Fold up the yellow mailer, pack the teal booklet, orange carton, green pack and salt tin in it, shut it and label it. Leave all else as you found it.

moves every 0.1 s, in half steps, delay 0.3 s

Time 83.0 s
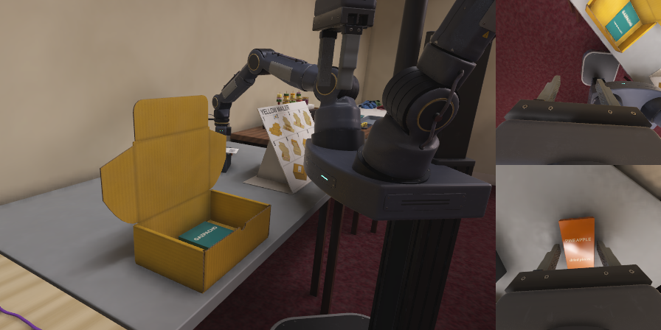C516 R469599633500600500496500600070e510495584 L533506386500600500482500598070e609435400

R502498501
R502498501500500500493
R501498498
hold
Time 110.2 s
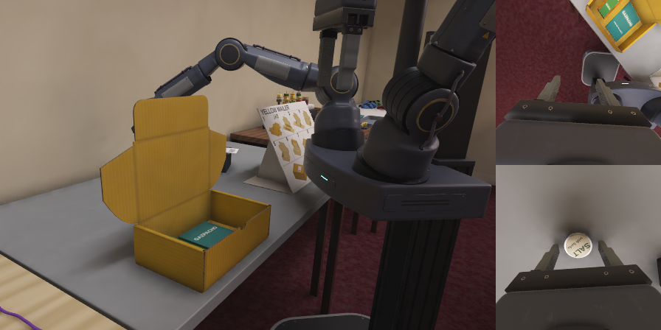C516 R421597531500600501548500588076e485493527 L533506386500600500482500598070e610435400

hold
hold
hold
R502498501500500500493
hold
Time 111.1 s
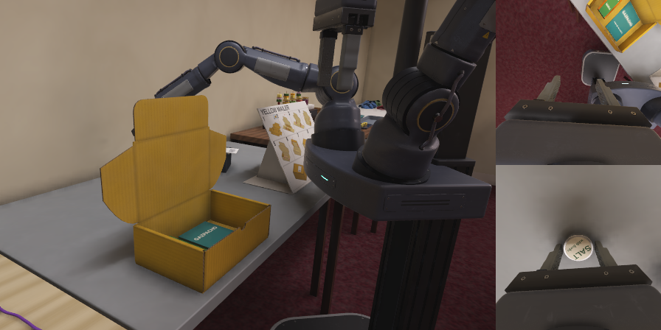C516 R421599531500600501548500588062e484494527 L533506386500600500482500598070e610435400

hold
hold
R502486501500500500493
R502472501
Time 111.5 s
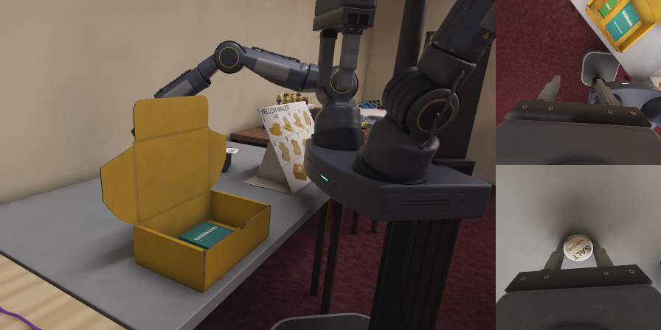C516 R421599531500600501548499588054e484494527 L533506386500600500482500598070e610435400

R503448499
R505428496
R510404487500496500500
R522392476500490500500
R532384464500484500500
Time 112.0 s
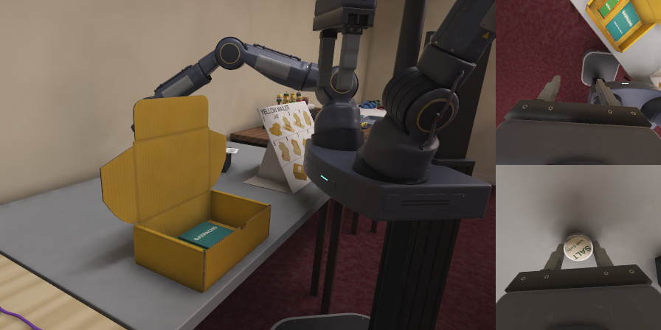C516 R421593531500600501548499588054e485490527 L533506386500600500482500598070e610435400

R539390456500480500500
R541394450499478497500
R541396445499478497500
R542396444501478498500
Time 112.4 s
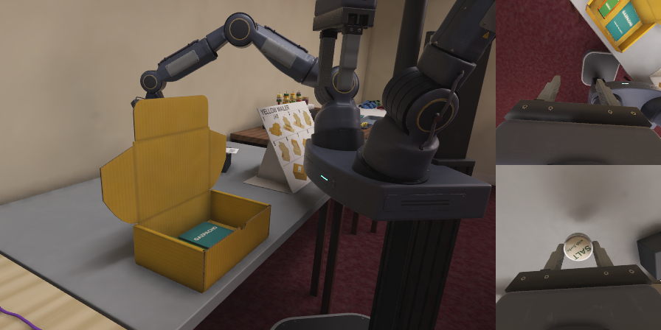C516 R424571526499600501542500591054e492472526 L533506386500600500482500598070e610435400

R543398442500478500500
R544398438500478500500
R543402439501478498500
R542402437499478497500
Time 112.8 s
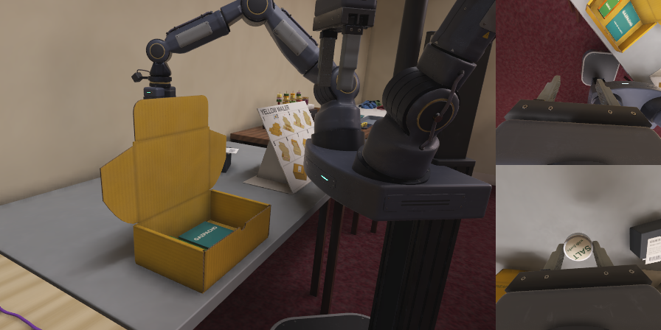C516 R433549515500600501527499596054e503457523 L533506386500600500482500598070e609435400

R543404435498480499500
R545408431500478500500
R550410427500478500500
R553420427500478500500
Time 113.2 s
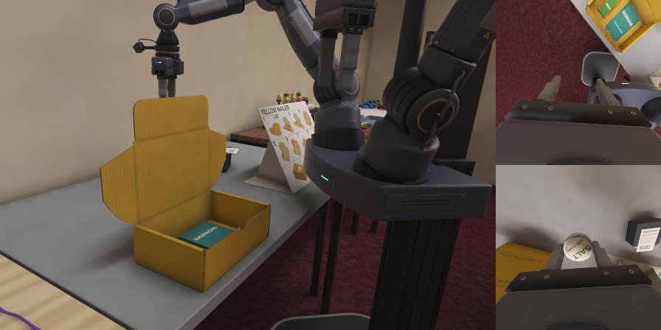C516 R441528501500600501511499599054e514446521 L533506386500600500482500598070e609435400

R559428421500478500500
R567448415500480500500
R570476414498482499500
R563512429499488497500
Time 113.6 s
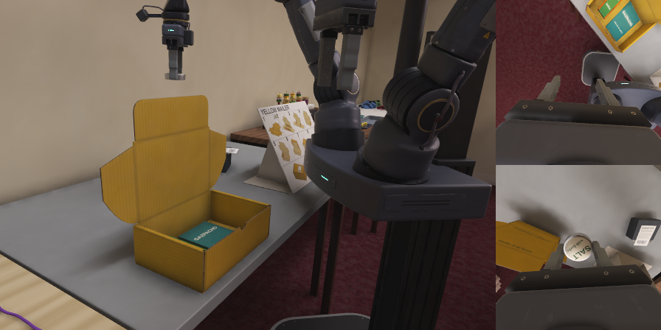C516 R451509486500600500495500600054e522441518 L533506386500600500482500598070e609435400

R547538451
R525532475
hold
hold
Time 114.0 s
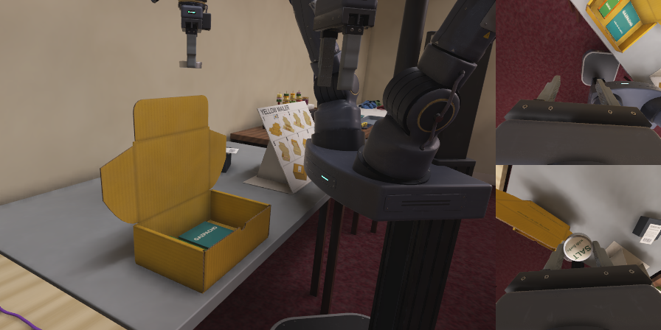C516 R465504468500600501482499598054e528438514 L533506386500600500482500598070e609435400

hold
hold
hold
hold
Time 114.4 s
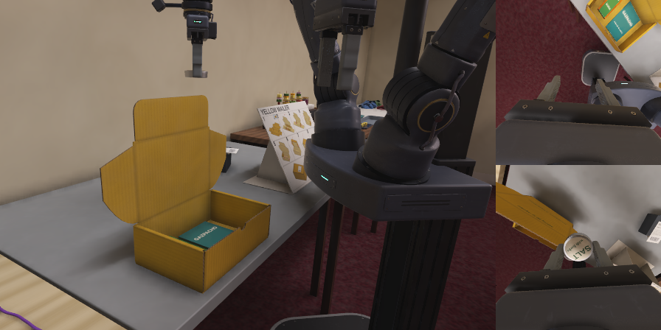C516 R468508465501600500482500598054e529438513 L533506386500600500482500598070e609435400

R502498504
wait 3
B500502498
B499508494
R502500501 B497516487
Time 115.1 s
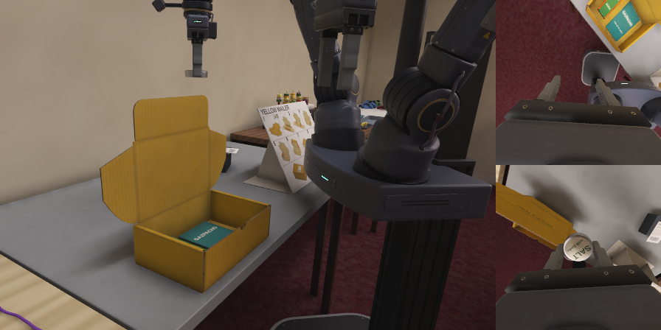C516 R468508465501600500482500598054e529438513 L533507386500600500482500598070e609435400

B496525479
B495534472
B495542465
B494549460
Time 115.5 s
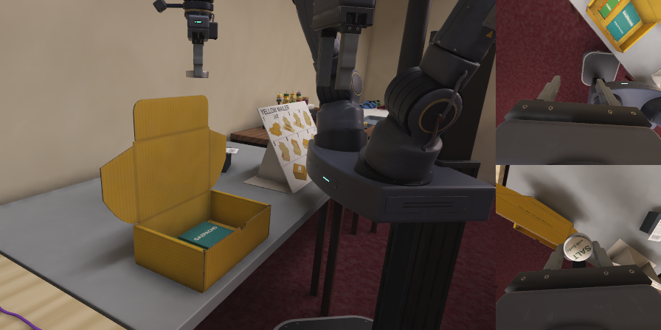C516 R469508464501600500485500599054e530438511 L532506383500600500485500599070e609435396

B493555455
B493559451
B493564447
B492567445
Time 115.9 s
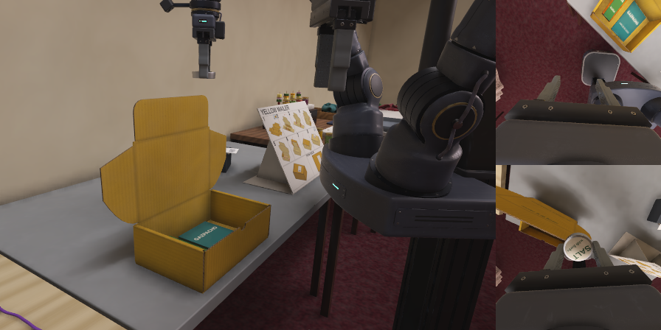C516 R474508459501600500496500600054e539438500 L528506372500600500496500600070e606435378

B492570442
B492571441
B493570443
B493569444
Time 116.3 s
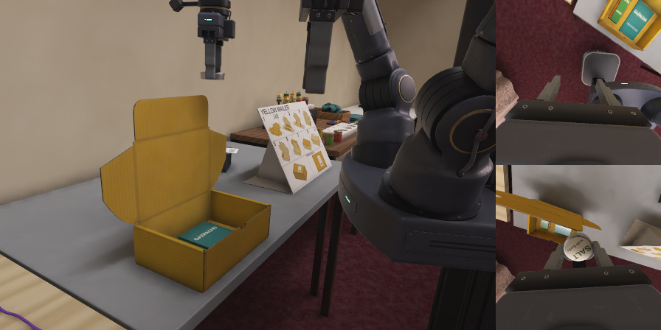C516 R480508451501600500512500599054e551438482 L519506356500600500512500599070e598435351

B493567445
B492563448
B493558452
B494551458
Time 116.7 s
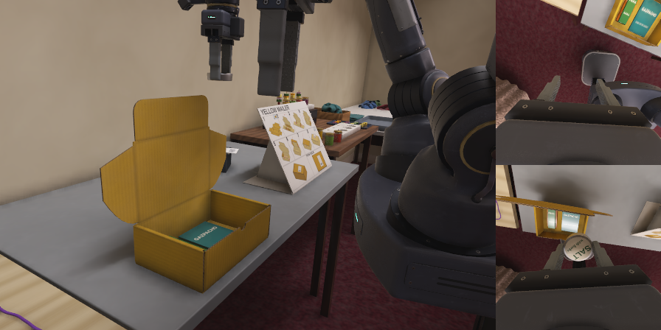C516 R485508441501600500528500596054e560438459 L507507341500600500528500596070e584435322

B494544464
B495538469
B496530475
B497521483
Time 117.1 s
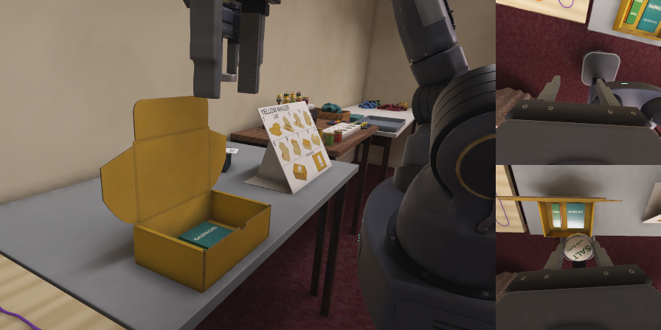C516 R487508432501600500541500591054e564438439 L496507330500600500541500591070e568435301

B498512490
hold
hold
hold
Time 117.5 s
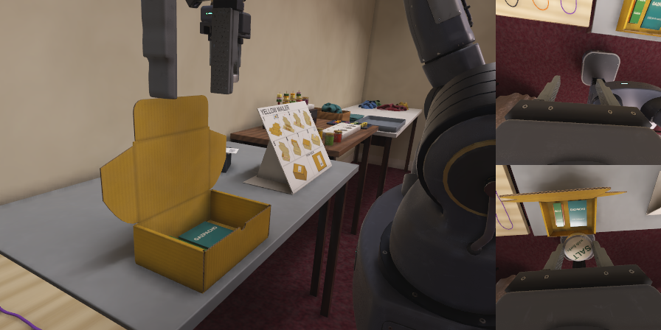C516 R488508428501600500547500588054e566438429 L490507325500600500547500588070e559435290

hold
hold
hold
hold
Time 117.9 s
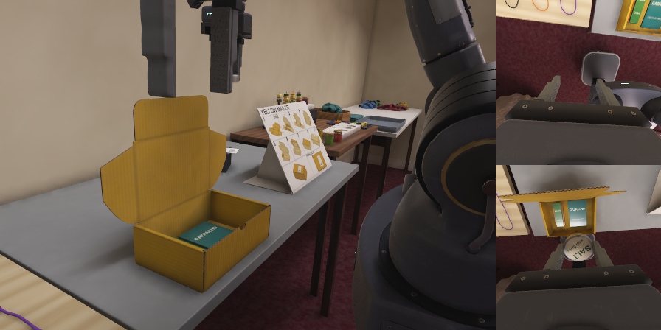C516 R489508428501600500547500588054e566438428 L490506326500600500548500588070e558435289

hold
R503502499 L503502499
R503512499e500514500 L503512499e500514500
R502524501e500528500 L503524499e500526500
R502532501e500538500 L503534502e500538500
R502540501e500540500 L502540501e499540502
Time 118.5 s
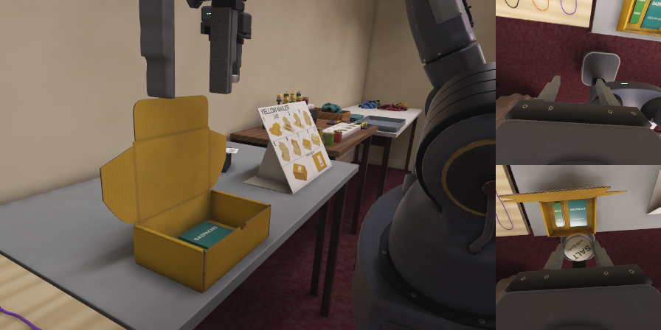C516 R489508428501600500547500588054e566438428 L490507326500600500547500588070e558435289

R504550500e500542500 L502550501e497542501
R504552500e499544502 L503550499e497542501
R503544499e500544500 L504544500e500542500
R503538499e500542500 L504540500e500542500
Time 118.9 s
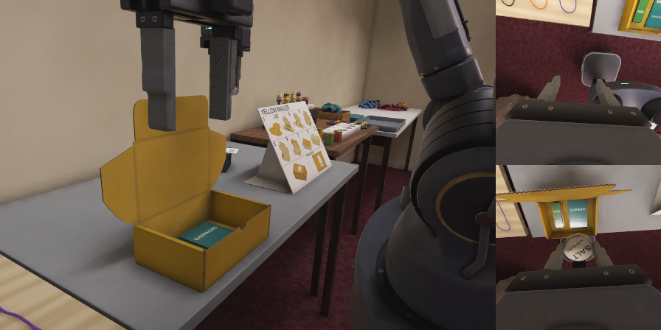C516 R488515428501600500547500588054e566445428 L490514326500600500547500588070e558442289

R503540499e500542500 L502540501e500542500
R502542501e500542500 L502542501e499542502
R502540501e500542500 L502538501e500542500
R503540499e500542500 L503540499e500542500
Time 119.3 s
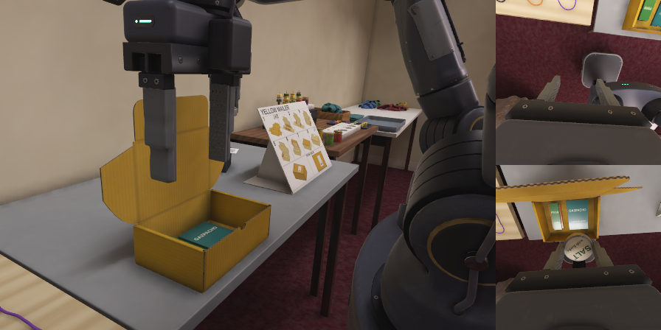C516 R489526428501600500547500588054e566454428 L490524326500600500548500588070e558451289

R503538499e500542500 L503540499e500540500
R503538499e500542500 L503538499e500542500
R502540501e500542500 L502540501e498542499
R503542502e500542500 L502542501e498542499
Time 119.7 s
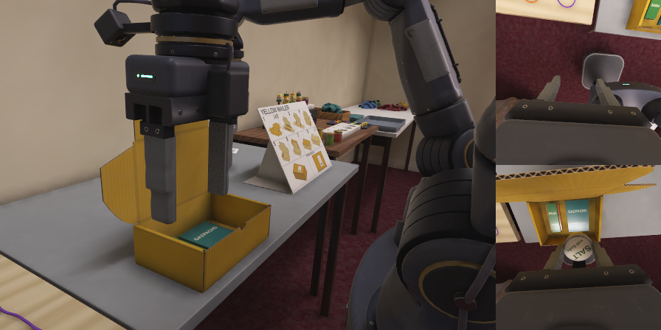C516 R488535428501600500547500588054e566463428 L490533326500600500547500588070e558460289

R503538502e500540500 L502538501e500540500
R503538499e500542500 L503538499e500542500
R503540499e500542500 L503540499e500542500
R503542499e500542500 L503542499e500542500
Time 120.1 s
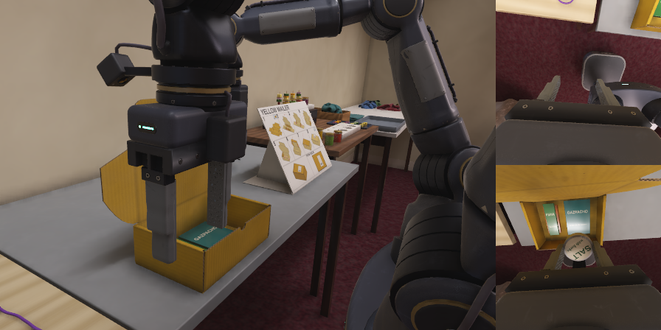C516 R488544428501600500547500588054e566472428 L490542326500600500547500588070e558469289

R502538501e500542500 L502538501e500542500
R502530501e500542500 L502532501e500542500
R503520499e501536498 L503522502e503536499
R503510499
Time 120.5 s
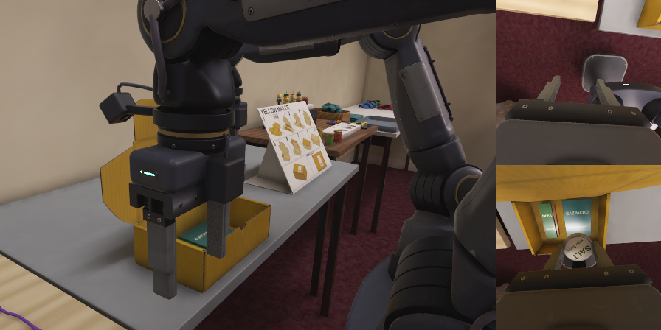C516 R489553428501600500547500588054e566481428 L490551325500600500547500588070e558478289

hold
hold
hold
hold
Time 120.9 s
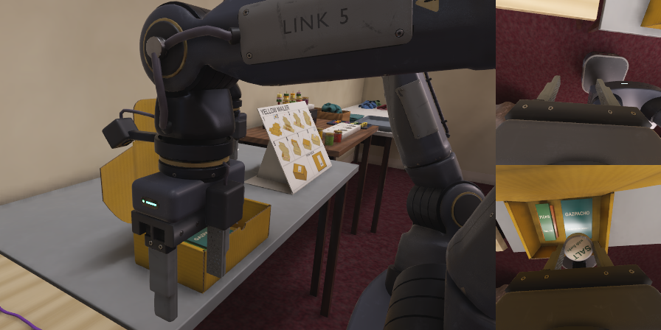C516 R489558428501600500547500588054e566488428 L490556326500600500548500588070e559486289

R499530502
R496560502500502500500 L503500499
R493570503500504500500
R496560502501504503500
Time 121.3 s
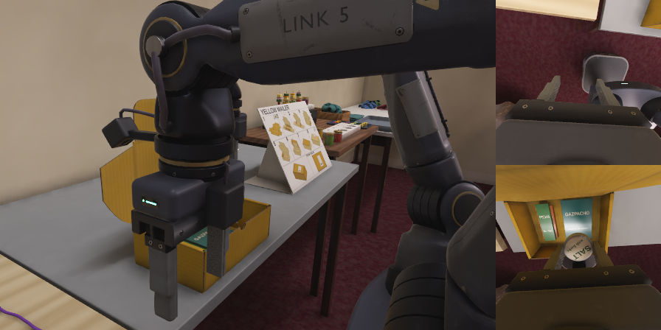C516 R489558428501600500547500588054e566488428 L490556326500600500547500588070e558485289

R499536502
R502510501
hold
hold
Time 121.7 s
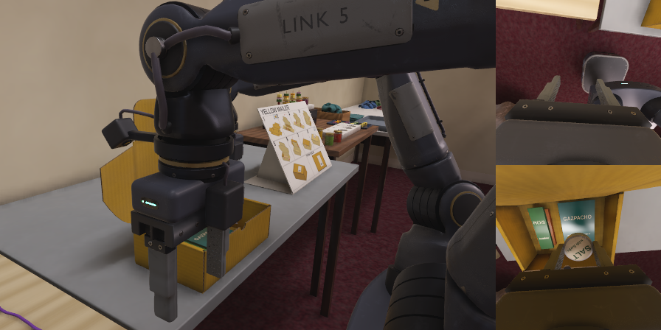C516 R487571429501600500549500587054e562490428 L490556326500600500547500588070e558485289

hold
R492526505500498500500
R483558508
R486580508
R496580502
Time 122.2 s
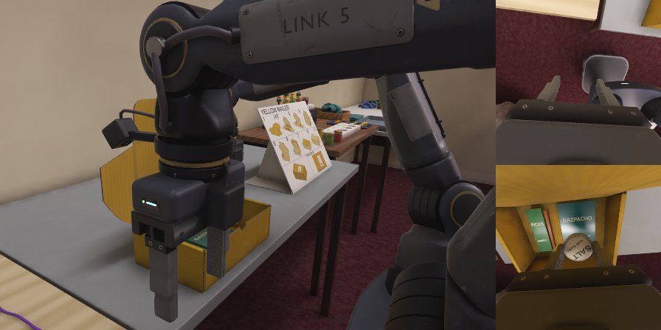C516 R487573429500600500549500587054e562490428 L490556326500600500547500588070e559485289

R503572499
R503554499499500502512
R502530501
hold
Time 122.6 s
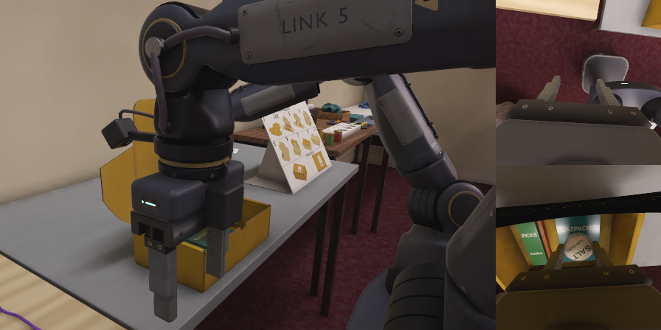C516 R484588430501600500549500587054e555494429 L490556326500600500547500588070e558485289

hold
hold
hold
R503470499 L468494525508514503496
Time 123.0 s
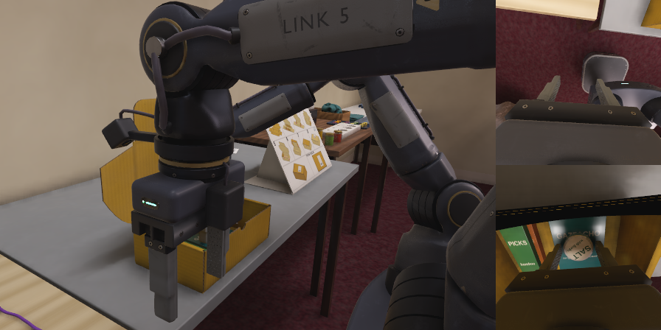C516 R484595430500600500549500587066e552496429 L490556326500600500547500588070e559485289

R502444501 L435486547516530505489
R502432501 L421482559522544507500
R502432501 L422480565525556509483
R503430499 L425480564529560511500
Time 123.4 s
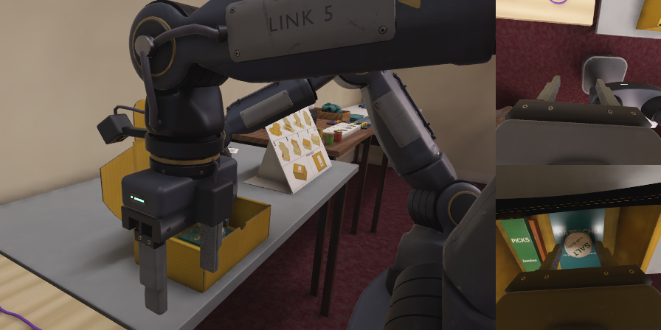C516 R484591430500600500549500587066e553496429 L486556329499600504553497585070e556485290

R503430502500496500496 L426478562529558511493
R510422511500480504500 L426478565530558509500
R516414519497464508490 L428478566530560509495
R522416528495452511500 L433478566531558510500
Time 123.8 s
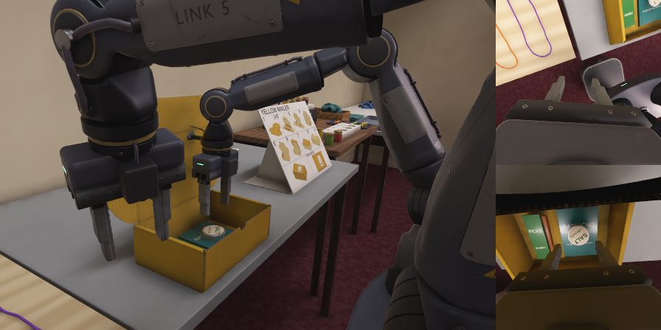C516 R484577430500600500548500588066e558492429 L469552342499597523582487555046e542483297

R525424535496444514494 L433480569531558510500
R526432542496440514500 L435484570529558511500
R524434545496440514495 L437488571529560511500
R519436549496442514500 L441498572530560509500
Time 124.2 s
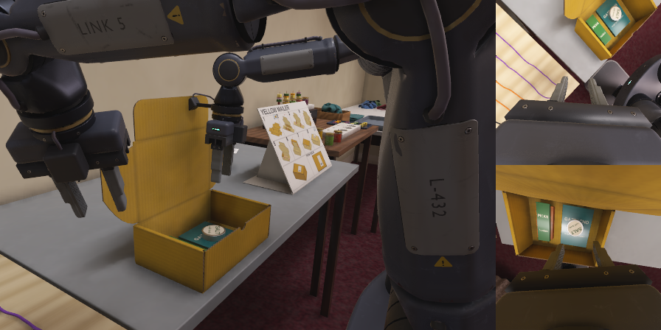C516 R488559434493600497522505598050e567488432 L453547356508590543598485512040e525485306

R514438553496440514495 L446508575530556509500
R506444558496440514500 L466524573522540507500
R503446563496440514500 L482534567514526504500
R495454565496442514500 L495524542
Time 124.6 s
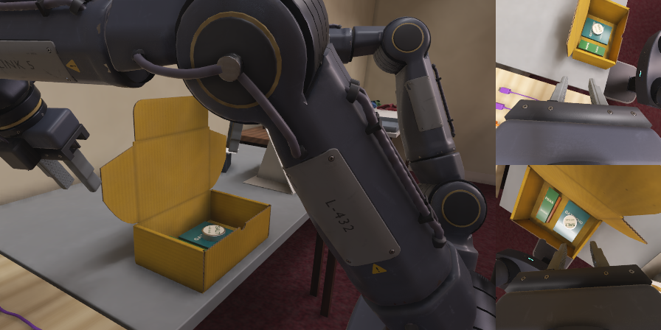C516 R492546444486598489478508597040e578486439 L440546372524581554594494467040e503496316

R488462568496442514500 L500508514502502501500
R483478572496442514500
R479498572496442514500
R477528556498456511500
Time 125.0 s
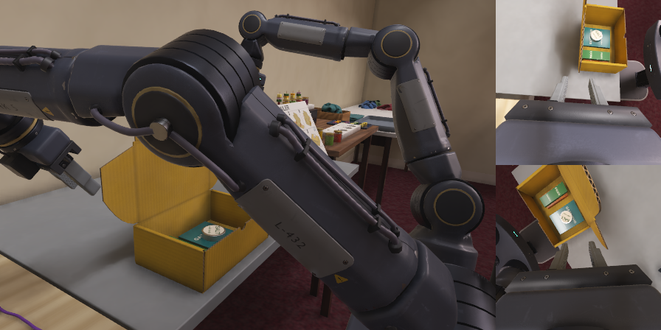C516 R491535458483596479438506578040e577489446 L436552383532577556587499451040e491507324

R479546537500476507500
R488534516501490503500
R497512505
hold
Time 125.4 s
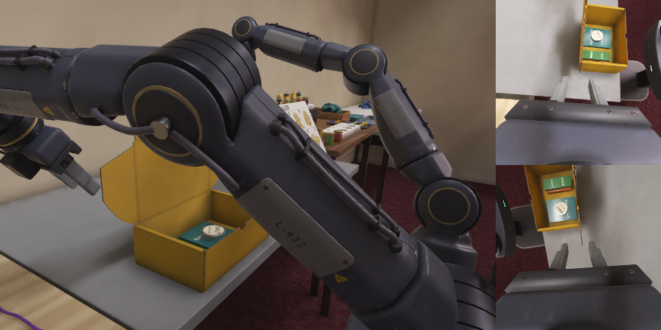C516 R487537471484594470414501551040e566499454 L436552383531577556587500452040e491506323

hold
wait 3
R502498497
hold
hold
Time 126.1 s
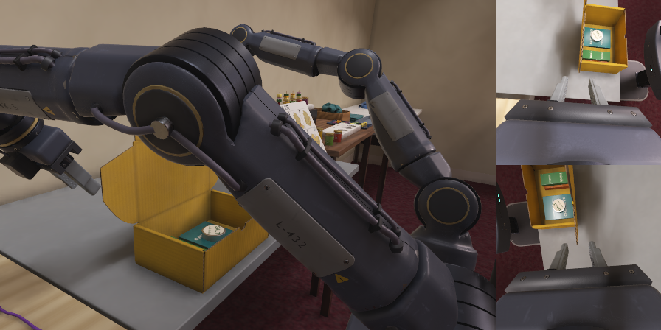C516 R485540473484594470413500549040e564501456 L436551383531577556588500452040e491506323

hold
R503516492498498499497 L509510508500500500496
R501532484498498499490 L518524516499500497490
R500540481498498499500 L522530521
R499538483498500499482 L520530522499498497482
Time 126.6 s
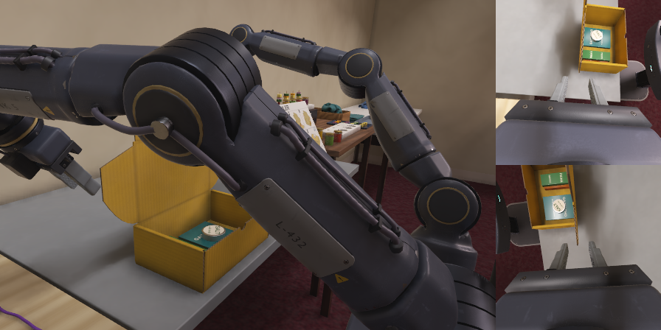C516 R485540473484594470413500549040e564501456 L436551383531577556588500452040e491506323

R498540485 L517530522
R497536486500500500478 L515528521500500500478
R498522492 L510516514
R502506497 L505504503
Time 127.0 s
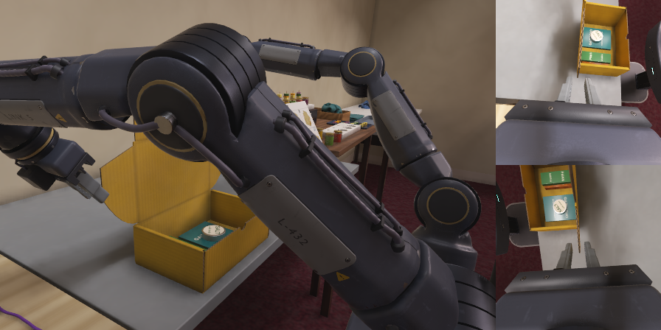C516 R485548469485594469412502548022e565500456 L439557387532576556588498452021e492505324

hold
R504502498498502499500 L504500500500498500500
R509502494499514497500 L510500499498484499500
R516502489500530500500 L519500496500468500500
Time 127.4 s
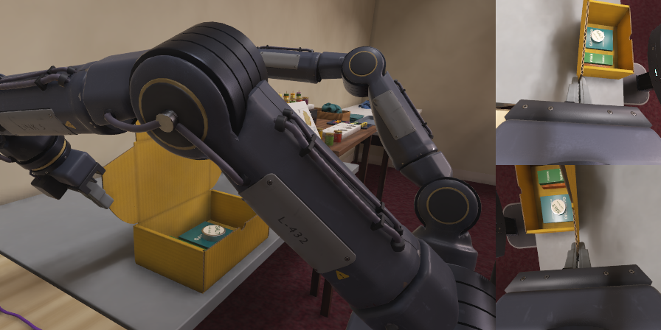C516 R484552468485594469412502548002e566500456 L441561390532576556588498452002e492505324

R526504481502548504500 L531500491501452506500
R531504472503560507500 L540502492503440507500
R532506468503568507500 L547502496505432508500
R528506463500572507500 L549504500506428506500
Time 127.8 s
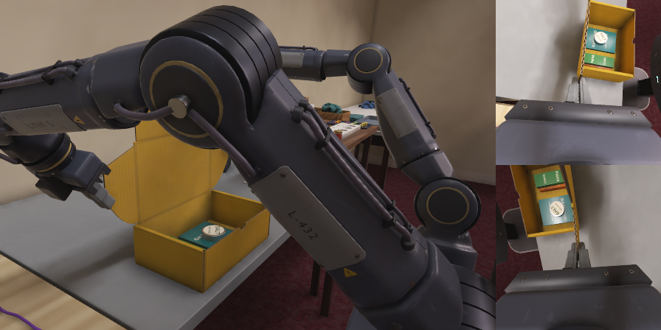C516 R485552467481594471418501558002e570497455 L442561389526576559593498462002e497501321

R524506461500572507500 L549504505507426504500
R520508461497570508500 L545506507507430504500
R513506468499552506500 L534506510507446504500
R508506476497536505500 L522504509506464501500
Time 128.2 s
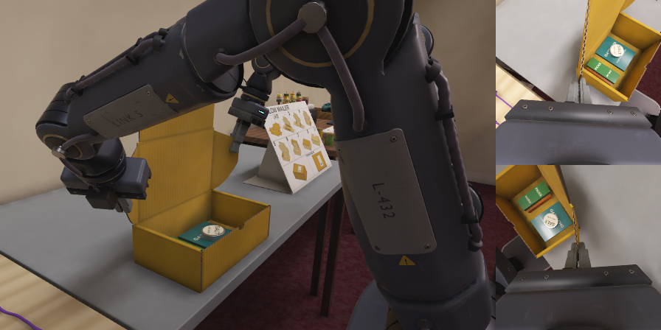C516 R491553461464593487455495589002e587487447 L451562388490574566599504510002e518487311

R504506482498526503500 L515504507504474500500
R504506482498524503500 L515504507505474503500
R504506482497524505500 L515504507505474503500
R504506482497524505500 L515506507505476503500
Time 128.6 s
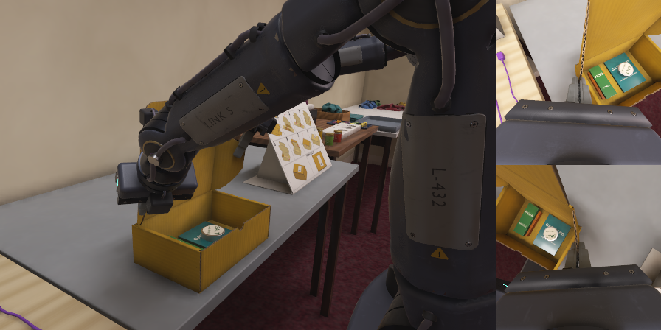C516 R494554455456590503494494600002e595483441 L458563389462570560587506549002e530483307

R503506483498522503500 L512504507504478500500
R502504485496520502500 L511504509504478500500
R502504485496520502500 L511504509504478500500
R502506485497520505500 L511504509503478502500
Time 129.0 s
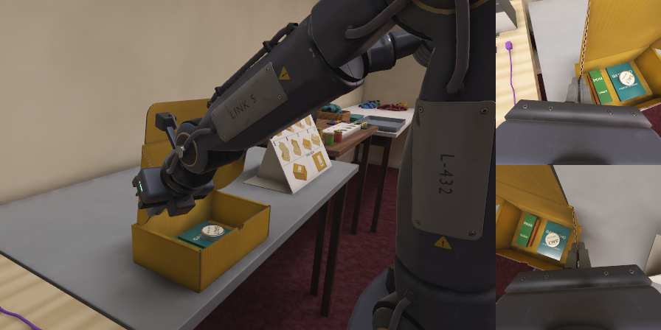C516 R495555452453588511513495599002e597482439 L461564390450567555576505564002e536481311

R502506485497520505500 L509504508503478502500
R503506483497522505500 L511504509505476503500
R503510476495532511500 L516508512510466506500
R504514474497538517500 L518512516515462510500
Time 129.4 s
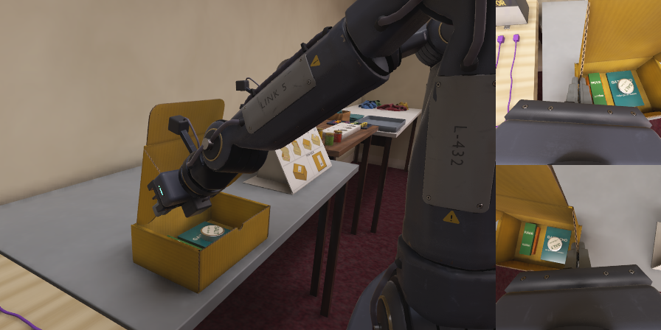C516 R495555449452586518529496596002e598482437 L464565392441564549565503576002e546478325

R510518476501530522500 L517516511517470515500e598554634
R513520482504514524500 L512516500515484521500e569554604
R516520489506502520500 L509514494511496521500e537542570
R514516492508494514500 L503512492506506518500e509528546
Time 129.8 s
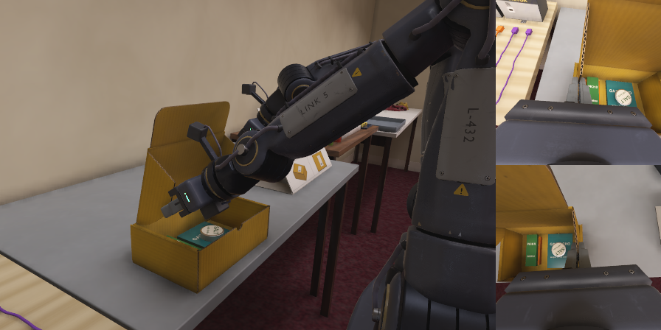C516 R495557446449581529550500587002e598481434 L467566395428557538546498589002e564482348

R514514497507490507500 L499510490500510514500e492516532
R511510497505490503500 L499508490498508511500
L500504496500504504500
R504504498498498499500
